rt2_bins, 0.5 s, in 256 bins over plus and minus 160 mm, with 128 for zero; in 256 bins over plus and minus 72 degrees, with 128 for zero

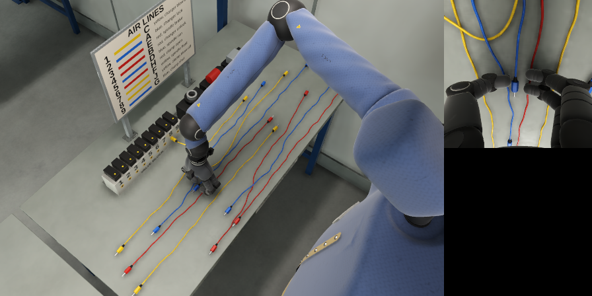R 670 -103 862, 0 1 -100, -100 -5 0, 23, tips 0 -24 158, 15 22 160, -15 22 160. Base. Camera 125 410 2230, 36 -42 -83, -76 -65 0

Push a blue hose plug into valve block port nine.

0 128 127 123 128 128 128 226 128 132 127 128 124 128 128 125 128 128 128 128
